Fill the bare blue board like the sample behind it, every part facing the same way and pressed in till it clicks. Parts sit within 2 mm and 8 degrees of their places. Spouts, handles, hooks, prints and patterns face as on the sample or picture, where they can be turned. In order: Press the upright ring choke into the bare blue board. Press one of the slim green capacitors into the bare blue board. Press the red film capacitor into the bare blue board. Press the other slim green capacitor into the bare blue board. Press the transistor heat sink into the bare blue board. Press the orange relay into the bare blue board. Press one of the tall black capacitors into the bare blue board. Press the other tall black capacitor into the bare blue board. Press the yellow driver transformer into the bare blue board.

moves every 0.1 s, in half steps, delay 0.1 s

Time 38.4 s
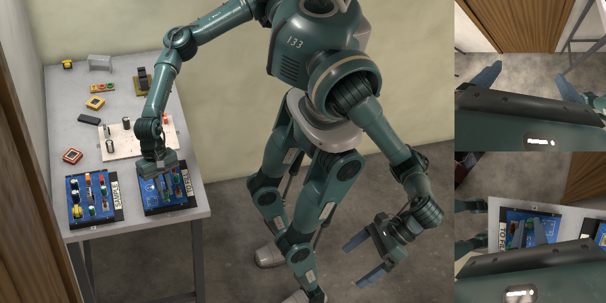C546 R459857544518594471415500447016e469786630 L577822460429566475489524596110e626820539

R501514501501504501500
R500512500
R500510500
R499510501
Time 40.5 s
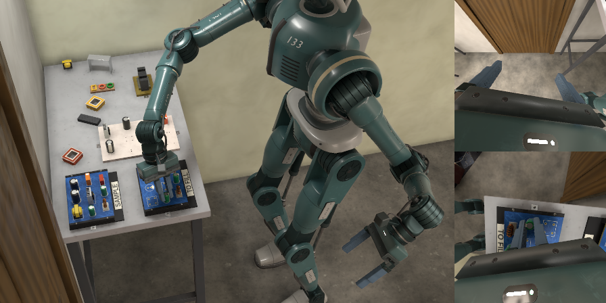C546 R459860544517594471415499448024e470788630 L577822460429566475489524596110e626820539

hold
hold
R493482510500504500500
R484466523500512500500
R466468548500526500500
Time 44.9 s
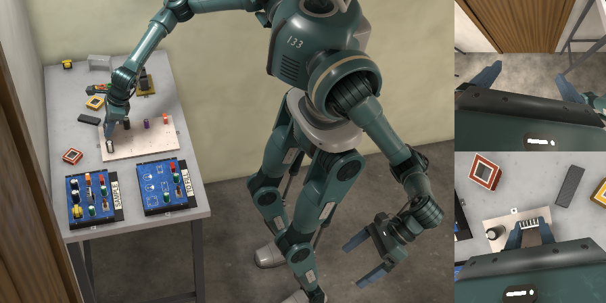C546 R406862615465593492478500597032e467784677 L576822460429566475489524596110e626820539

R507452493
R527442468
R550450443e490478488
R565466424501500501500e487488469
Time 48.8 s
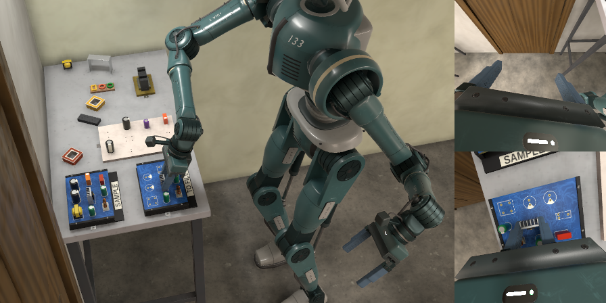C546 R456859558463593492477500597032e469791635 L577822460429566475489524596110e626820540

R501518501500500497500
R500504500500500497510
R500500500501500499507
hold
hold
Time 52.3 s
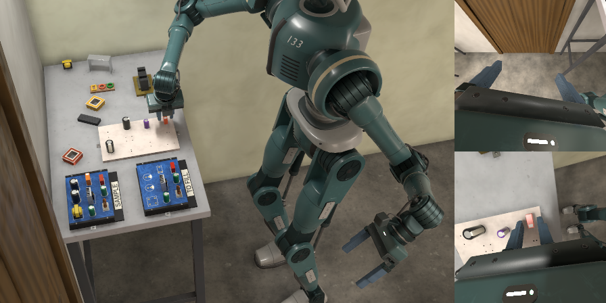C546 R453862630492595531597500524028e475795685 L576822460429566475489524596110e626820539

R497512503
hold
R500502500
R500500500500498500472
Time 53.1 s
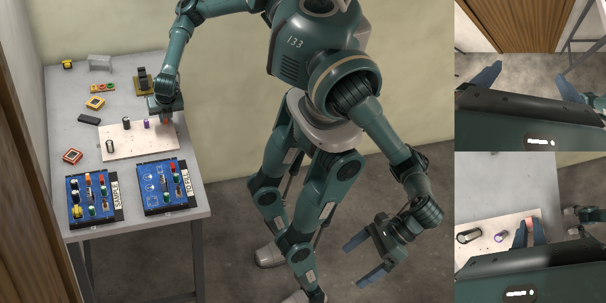C546 R452864631492595531597500525011e475796685 L577822460429566475489524596110e626820540

hold
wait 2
R500482497500496500500
R500466492500488500500
R496464477500468500500e484478494
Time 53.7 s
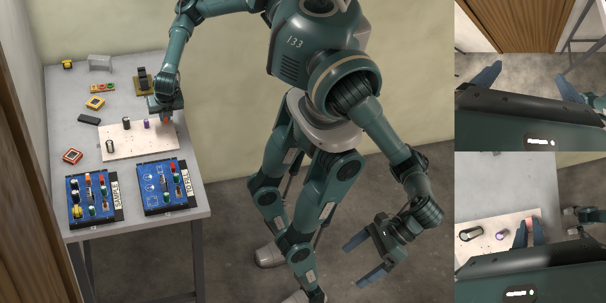C546 R452860630490595531596500529011e474794685 L576822460429566475489524596110e626820540

R494470462500446500500
R492480452500434500500
R494488451500430500500
R494492454500428500500
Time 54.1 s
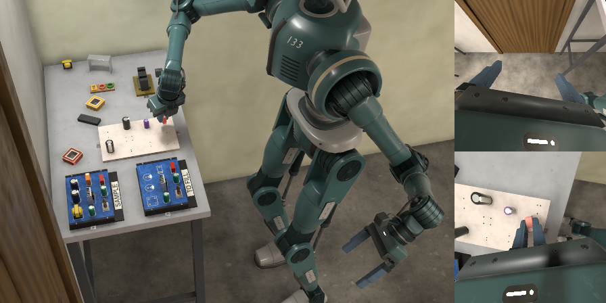C546 R451856621478595523572500569011e471791682 L576822460429566475489524596110e626820539

R495496455500428500500
R497498456500428500500
R496498458500426500500
R497498459500426500500e492478500
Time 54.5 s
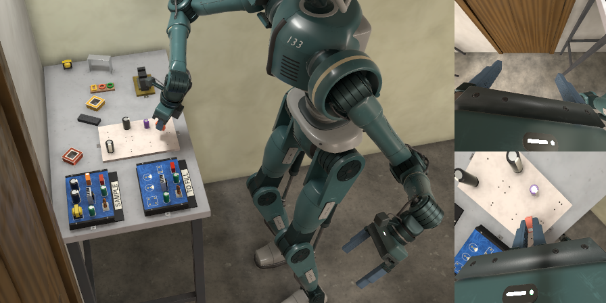C546 R450855611469595508525500597011e469788680 L577822460429566475489524596110e626820539

R498496460500428500500
R500498459500428500500
R500500459500426500500
R500500459500426500500
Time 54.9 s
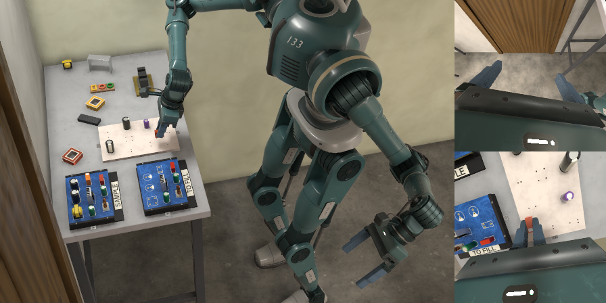C546 R450855602469595490469500595011e468784680 L577822460429566475489524596110e626820539

R501500460500426500500
R503498459499426501500
R503498459499428501500e490480488
R504500460500428500500
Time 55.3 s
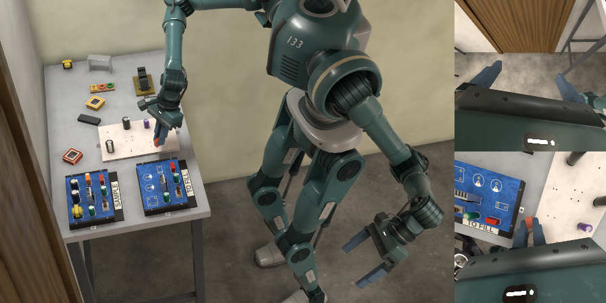C546 R450855594477594476428500569011e467782680 L576822460429566475489524596110e626820539

R503500459501426501500
R505502456501426501500
R504502455500428500500
R502502453500432500500
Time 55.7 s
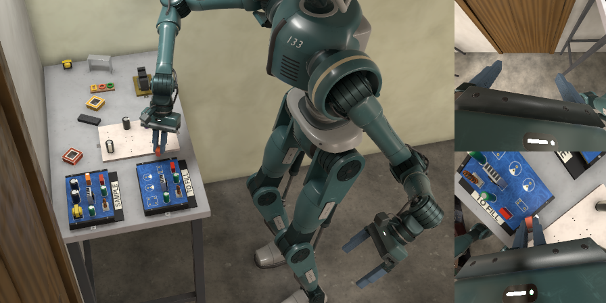C546 R451855583495595468401500515011e464779672 L577822460429566475489524596110e626820539

R504504455500438500500
R504510463500454500500
R502514477499472501500
R501510490499486501500
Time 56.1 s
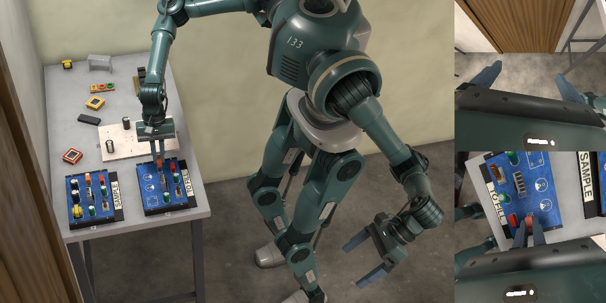C546 R452857575506594468402499479011e463781663 L576822460429566475489524596110e626820539

hold
hold
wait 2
R499506501
R499512501501500499500
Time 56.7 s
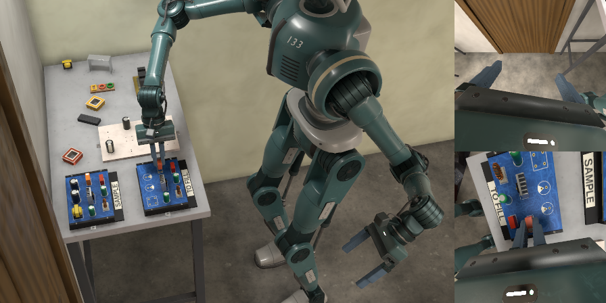C546 R452857575507594468403499478011e463781662 L576822460429566475489524596110e626820539

R500514500
R500512500
R500510500
R499508501
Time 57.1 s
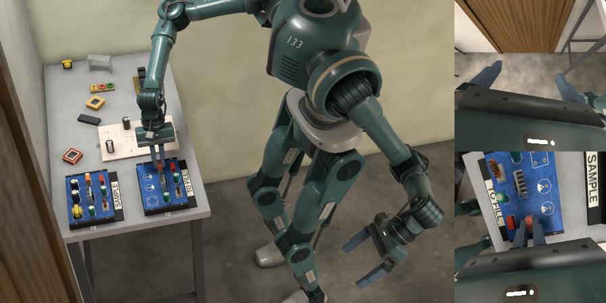C546 R452859575507594468403500477011e463782662 L577822460429566475489524596110e626820539

R500508500
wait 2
R500516503
R500524503
R500524503
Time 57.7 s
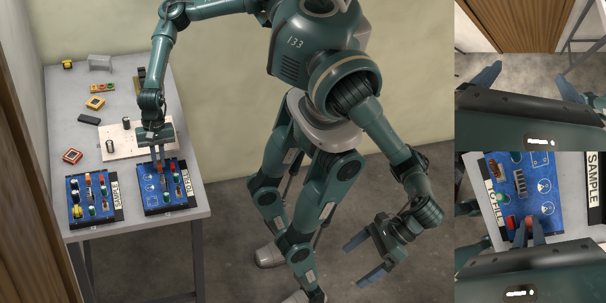C546 R452860575507594467403500477011e463783662 L577822460429566475489524596110e626820539

hold
R500524503504500498500
hold
hold
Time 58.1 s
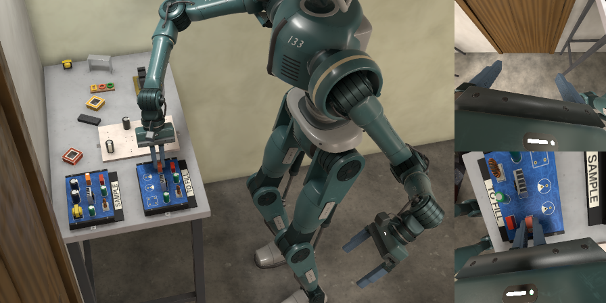C546 R452860575508594467403500477011e464783662 L577822460429566475489524596110e626820539

R502530504
R502536504
R502536504
hold
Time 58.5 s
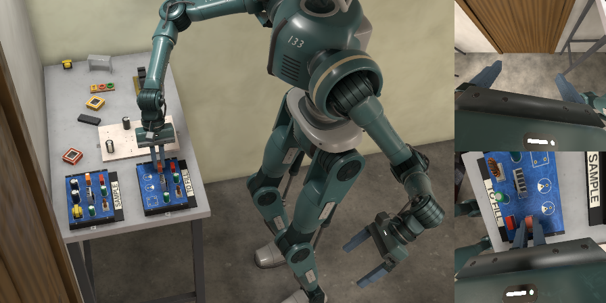C546 R452860575508594467403500477011e464783662 L577822460429566475489524596110e626820539

hold
R502538504
R502542504
R502542504
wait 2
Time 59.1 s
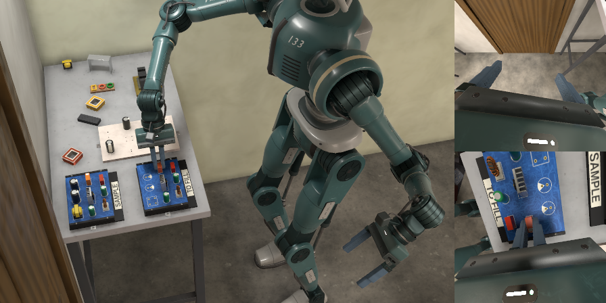C546 R452861575508594467403500477011e464784662 L577822460429566475489524596110e626820539

R501518501
R500502500503500500510
R500500500501500501507
R500498500
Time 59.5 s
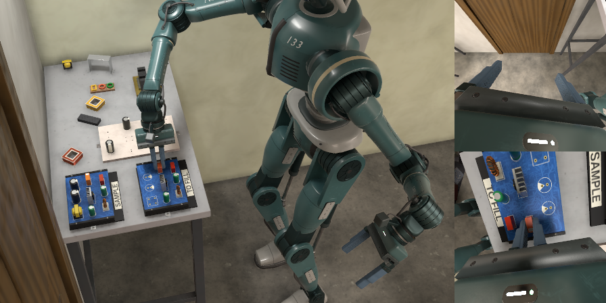C546 R452861575508594468403500477017e464784662 L576822460429566476489524596110e626821539

hold
hold
hold
R500478500
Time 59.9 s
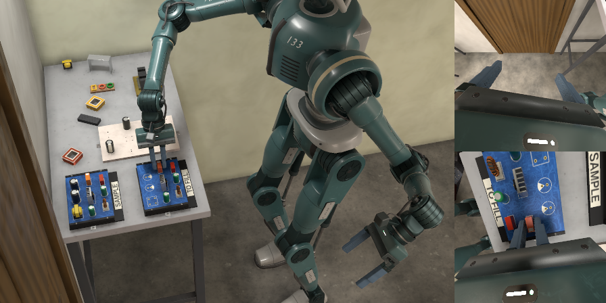C546 R452861575507594468403500477018e464783662 L576822460429566475489524596110e626820539

R499452501500504500500
R487442505500522500500e492464517
R476446511499542499500e494464521
R463462520499558499500
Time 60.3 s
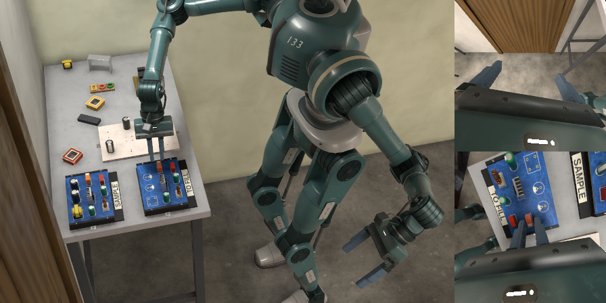C546 R450851576503594467401500489018e462778664 L577822460429566475489524596110e626820539

R451478526497568500521
R449492526499572501500
R450500525499574501500
R450506527499574501500
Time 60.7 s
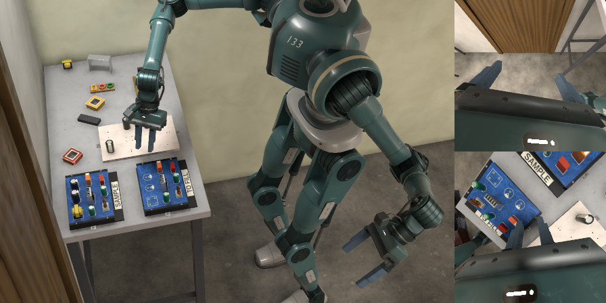C546 R440847581486594469408499539034e462775669 L576822460429566475489524596110e626820539

R452508529497574500500
R454508529497574500500
R454510529499572501500
R453512530500572503500e498506479
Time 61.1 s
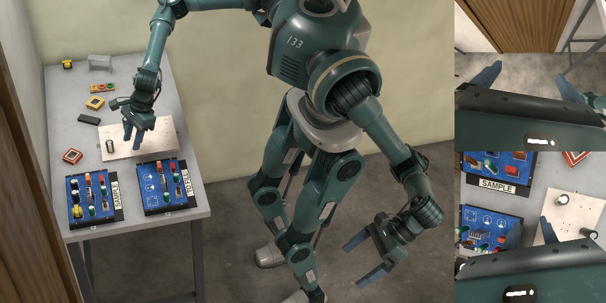C546 R429848587471593480443500582039e463777669 L576822460429566475489524596110e626820539

R452514532499572501500e498506476
R452514532499568501500
R455518531500562500500
R461518524501544501500
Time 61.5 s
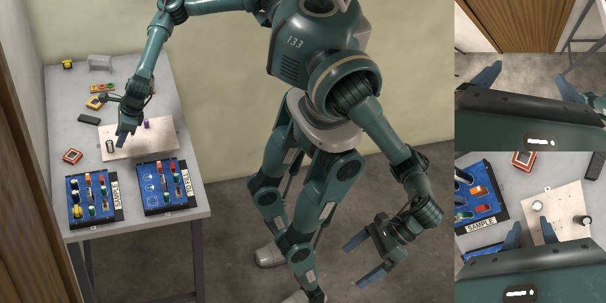C546 R417852595464593499498500600039e463779663 L576822460429566475489524596110e626820539

R474520517501526501500
R488512508
R496504502499502501500
hold
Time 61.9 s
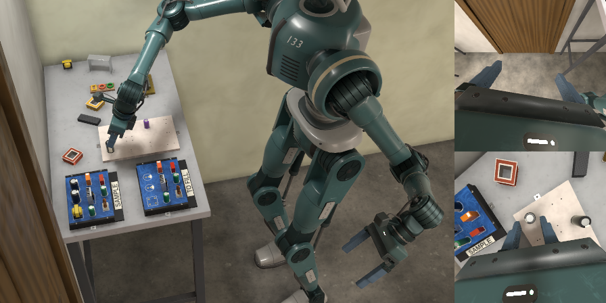C546 R414855597463593504510500599039e463781661 L576822460429566475489524596110e626820539

R500500500500500500500
R500502500
R497510500500502500500
R493520502
R489528500500502500500
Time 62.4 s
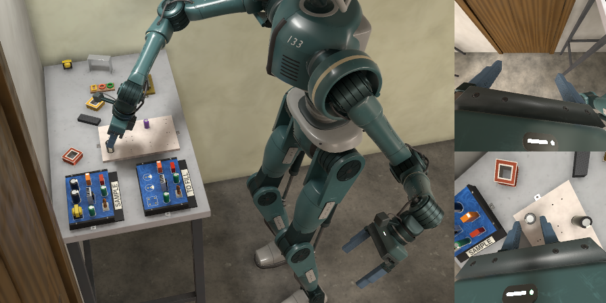C546 R413856597463593504511500599039e463782660 L577822460429566475489524596110e626820539

R487530502
R490522502
R494514500
hold
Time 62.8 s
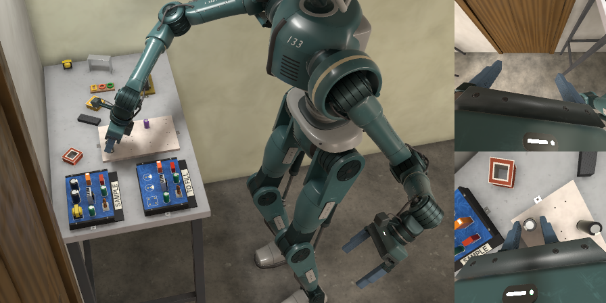C546 R411861598463593504512500599039e464784658 L576822460429566475489524596110e626820539

hold
R500500500500500500461
hold
hold
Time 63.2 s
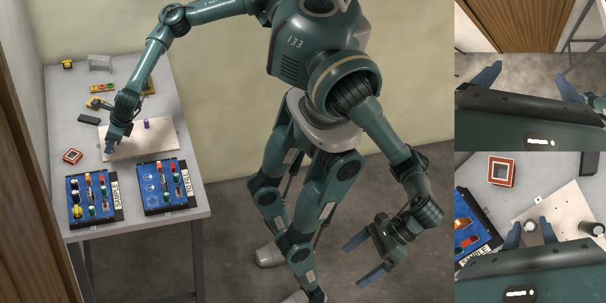C546 R411862598463593505512500599029e464785658 L577822460429566475489524596110e626820539

hold
hold
hold
R503480497500496500500
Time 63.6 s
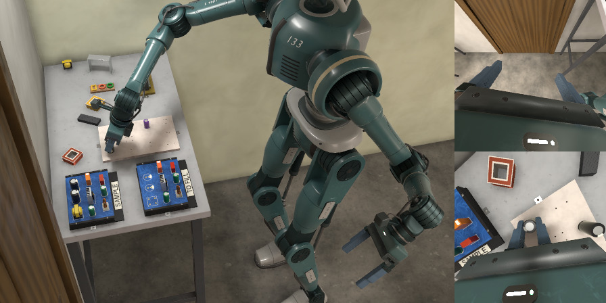C546 R411862598463593505512500599023e464785658 L576822460429566475489524596110e626820539

R508460488500488500500
R524458468500470500500
R540468447500452500500
R546480439500442500500
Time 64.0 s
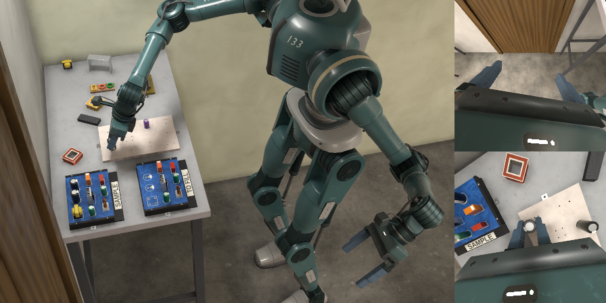C546 R416854591463593496490500599023e463781660 L577822460429566475489524596110e626820539

R544490440500436500500
R546496442500432500500
R546496444500432500500e497490494
R546498444500432500500e497490489
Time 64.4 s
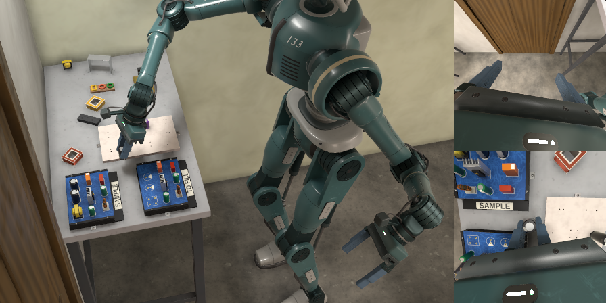C546 R426852578469593479443499582023e462779659 L576822460429566475489524596110e626820539

R545498446500432500500
R546500444499432499500
R550500443499434499500
R552502444500440500500
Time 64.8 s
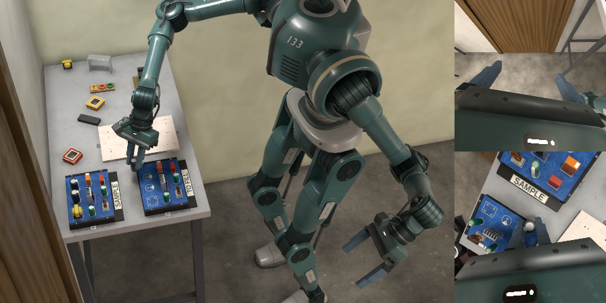C546 R435852567482593467413500549023e462779656 L576822460429566475489524596110e626820539

R549504444500446500500
R537510458500462500500
R524514474499478501500
R512512490
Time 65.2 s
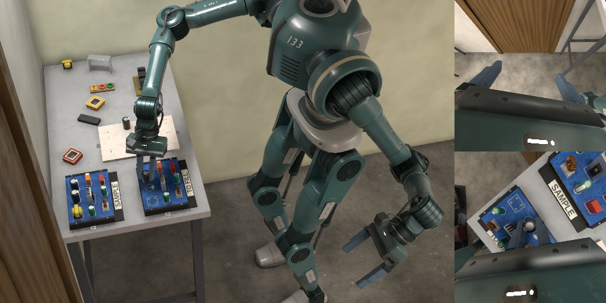C546 R444854557494593463401500516023e463781648 L577822460429566475489524596110e626820539

R503506497500498500500
R500500500
hold
R499500501
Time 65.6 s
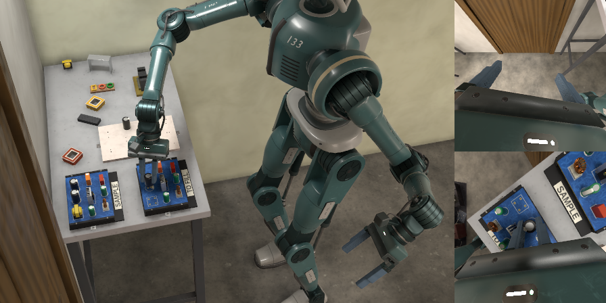C546 R446855556495593462401500514023e464782647 L576822460429566475489524596110e626820539

R499506501
R500512503503502500500
R501512501
R500510500
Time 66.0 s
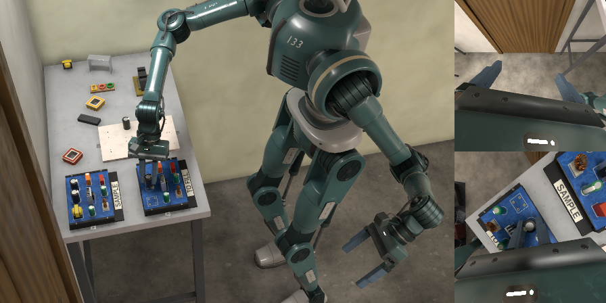C546 R446857556494593464401500515023e464783647 L576822460429566475489524596110e626820539

R500510500
R499510501
hold
hold
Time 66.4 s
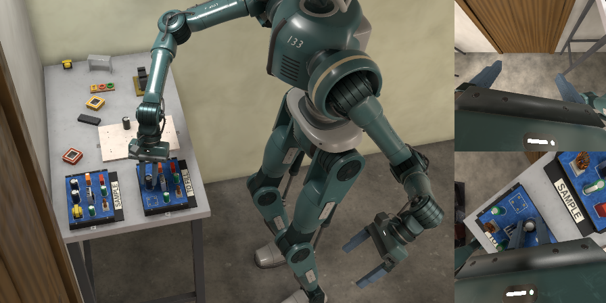C546 R445858556494593463401500514023e464783646 L577822460429566475489524596110e626820539

R500520503501502499500
R502530504
R502528504
hold
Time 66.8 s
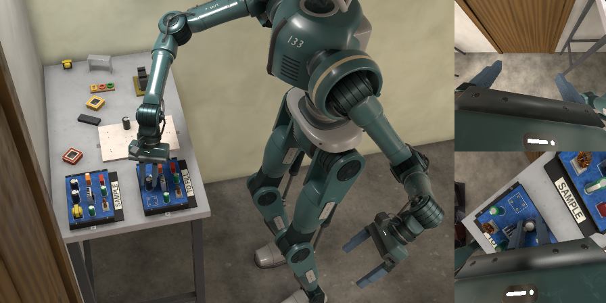C546 R445859556494593463401500515023e464784646 L577822460429566475489524596110e626820539

hold
R500510503
R501502501501500501510
R500498500501500501508
R500498500
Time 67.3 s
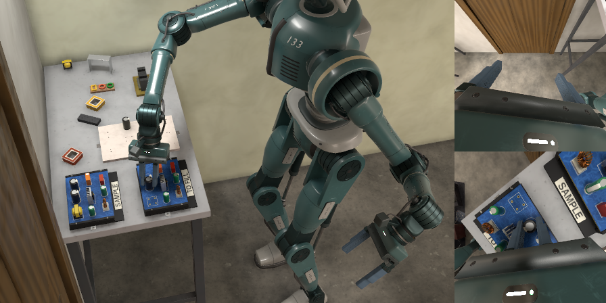C546 R445859556494593464401499515031e464784646 L576822460429566476489524596110e626820539

hold
hold
hold
R500474500
R497446506500502500500
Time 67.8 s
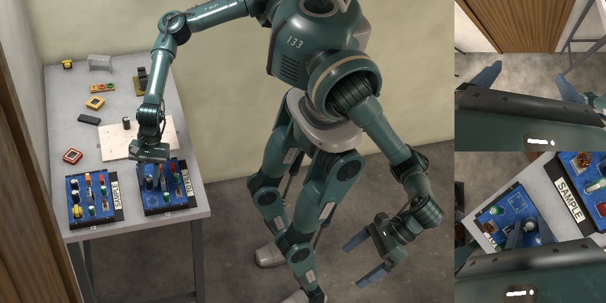C546 R446857556494593464401499515031e464783647 L576822460429566475489524596110e626820539

R491430527500510500500
R485430552500520500500
R476454579500530500500
R468482599501536499509e499476584
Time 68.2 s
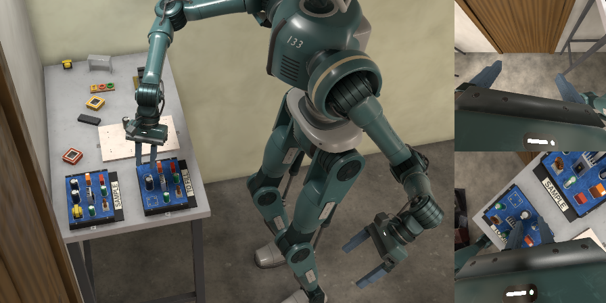C546 R443844564490593464403499525031e462777654 L577822460429566476489524596110e626820539

R466502607501540499500e506484585
R466510607501544499500
R469518607501546499500
R467520606501546499500
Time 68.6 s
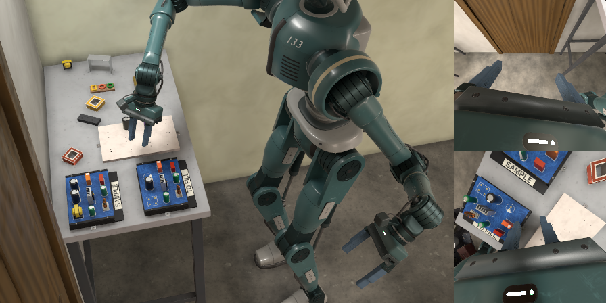C546 R435845591479593471419500558040e464773677 L577822460429566476489524596110e626820539

R467522606501544499500
R469522605501542499500
R470524603500536500500e526496557
R470526595500530500500
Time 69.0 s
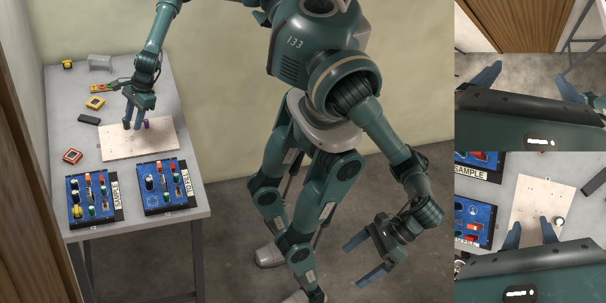C546 R428849611472594478439500579040e468774688 L576822460429566476489524596110e626820539

R477526569500520500500
R485524540500510500500
R491514519
R496504504501502499500
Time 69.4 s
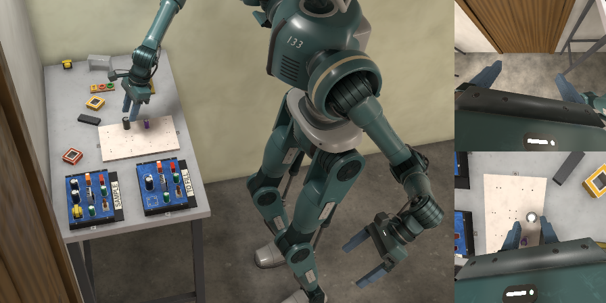C546 R423854625469593482450500586040e473774696 L576822460429566475489524596110e626820539

R500500500
hold
R500502500
R496510496500504500500
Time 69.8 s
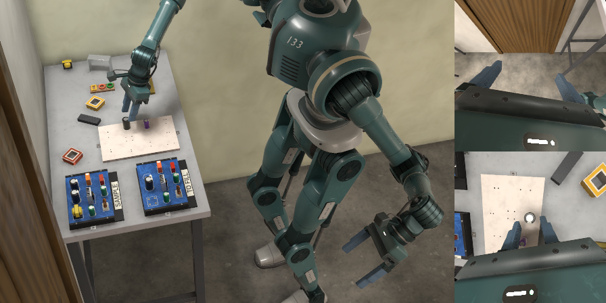C546 R423854625470594483450500587040e472774696 L576822460429566475489524596110e626820539

R493520493499506501500
R490526493499506501500
R491528495
R493522496
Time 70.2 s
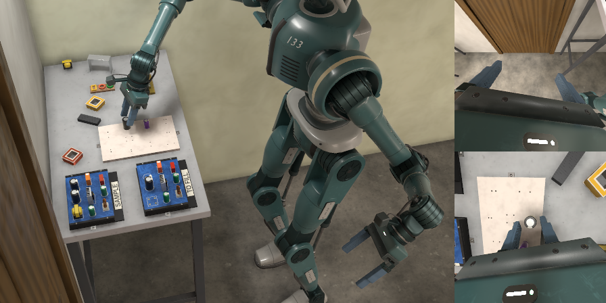C546 R422860624469594483453500589040e471777693 L577822460429566475489524596110e626820539

R494514497
R497506500
R500502500
R500500500501500501461
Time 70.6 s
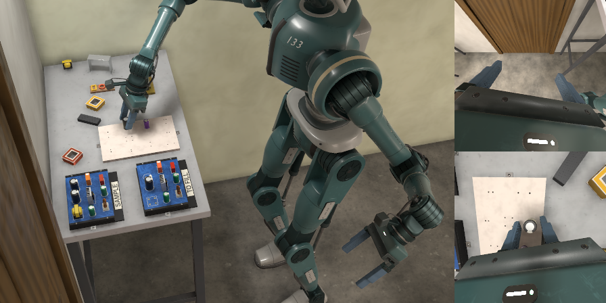C546 R421862623469593483453500588040e471778692 L576822460429566475489524596110e626820539

hold
hold
hold
hold
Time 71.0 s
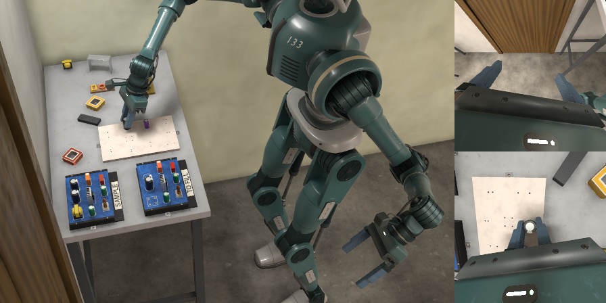C546 R421862623468593484453499588023e471778692 L576822460429566475489524596110e626820539

hold
R502478491
R509456478
R523454440499500499500e483486474
R535470407e474498446
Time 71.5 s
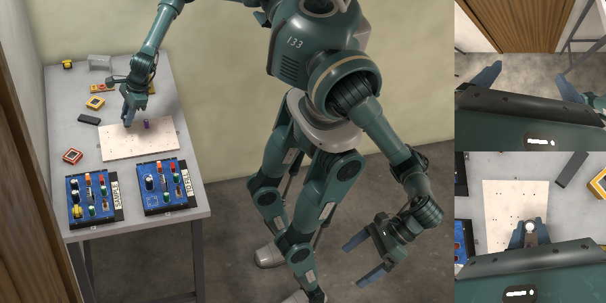C546 R422856620468593484454500589023e471777692 L576822460429566475489524596110e626820539

R541482388e469504425
R544492385500498500500
R544496385
R545500384499500501500
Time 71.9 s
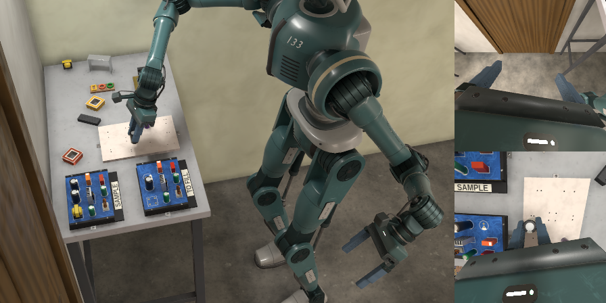C546 R432852595469594484453500588023e465777677 L576822460429566475489524596110e626820539

R542502387
R540506395
R528510422500498500500
R517514453e504506452
